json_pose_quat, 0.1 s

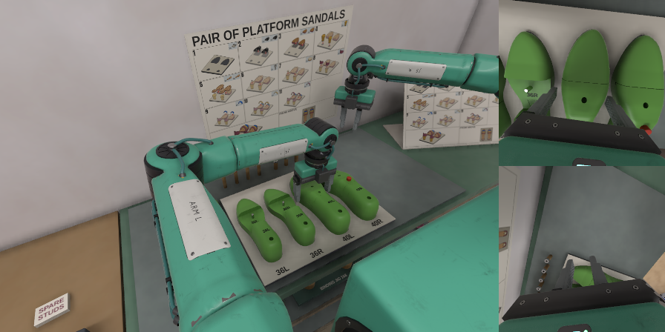R 633 -330 169, 0 0 -100, -84 -54 0, 31. L 517 -108 57, 0 0 -100, -9 -100 0, 95. Base. Camera 84 257 614, 73 -28 -62, -42 -90 -8
{"right": {"position": [0.633, -0.330, 0.169], "rotation": [0.000, -0.877, 0.480, 0.000], "gripper": 0.031}, "left": {"position": [0.517, -0.108, 0.057], "rotation": [0.002, -0.999, 0.044, -0.002], "gripper": 0.095}, "base": [0.000, 0.000, 0.000]}

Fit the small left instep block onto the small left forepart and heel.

{"right": {"position": [0.634, -0.330, 0.169]}, "left": {"position": [0.517, -0.108, 0.068], "rotation": [0.002, -0.999, 0.042, -0.002]}}
